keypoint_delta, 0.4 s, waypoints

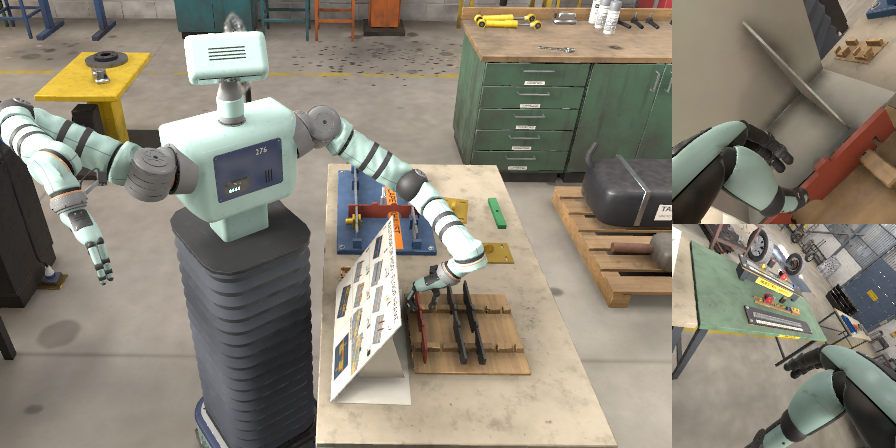R -455 716 902, 0 100 0, 58 0 -82, 81, tips 13 -10 103, 18 89 104, 3 90 105. L 234 1067 1172, -1 100 0, 100 1 -1, 28, tips 12 -19 104, 17 -59 105, 3 -59 105. Base. Camera 1151, 0 57 82, 100 0 0

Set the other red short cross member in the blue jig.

R500500500t500500500i500500500m500500500 L497544496502499503502499503t500499500i500500500m499501500 B500500500
